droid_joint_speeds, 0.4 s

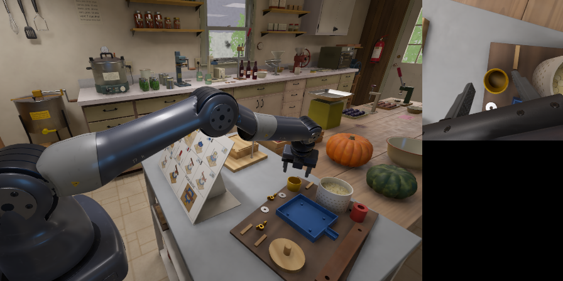R joints 20 83 21 17 60 135, 779 -203 93, 36 13 -92, 32 -95 -1, 67. Torso joints 577. Base. Camera 91 -421 541, 64 63 -43, 70 -72 -1

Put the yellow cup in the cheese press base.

[-0.01, 0.03, -0.03, -0.02, -0.02, 0.04, 0.39, 0.000, 0.000, 0.000, 0.000]
